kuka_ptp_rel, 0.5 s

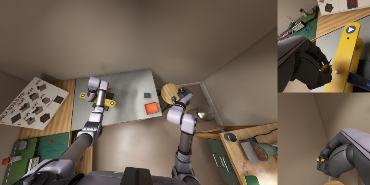R joints -12 3 135 145 62 -88, 483 -262 411, 83 7 -55, 22 -95 20, 1, tips 15 36 124, 21 52 125, 5 53 125, -11 45 120, -28 49 110. L joints 20 8 69 -19 -111 120, 436 416 202, -1 -9 -100, 62 -78 6, 18, tips 15 -29 124, 22 -63 125, 5 -61 125, -12 -42 56, -28 -39 51. Torso joints 777. Base. Camera 216 5 984, 36 3 -93, 8 -100 0

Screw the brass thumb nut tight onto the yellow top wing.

R: GRIP(0.0)
L: PTP_REL {A1 2.74, A2 -0.42, A3 -5.03, A4 -1.17, A5 -0.48, A6 7.82}
L: GRIP(3.5)
